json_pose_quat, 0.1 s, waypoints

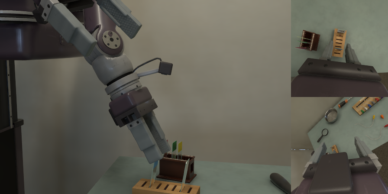R 324 -364 307, 72 -13 -69, -39 -89 -24, 94. L 372 -219 93, 49 -7 -87, -16 -99 -1, 40. Camera 470 -860 292, -19 97 -15, 98 19 0
{"right": {"position": [0.324, -0.364, 0.307], "rotation": [0.031, -0.887, 0.236, -0.396], "gripper": 0.094}, "left": {"position": [0.372, -0.219, 0.093], "rotation": [0.014, 0.963, -0.078, 0.256], "gripper": 0.040}}

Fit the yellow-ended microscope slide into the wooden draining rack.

{"right": {"rotation": [0.030, -0.887, 0.236, -0.396]}, "left": {"position": [0.379, -0.211, 0.119], "rotation": [0.014, 0.964, -0.078, 0.254]}}
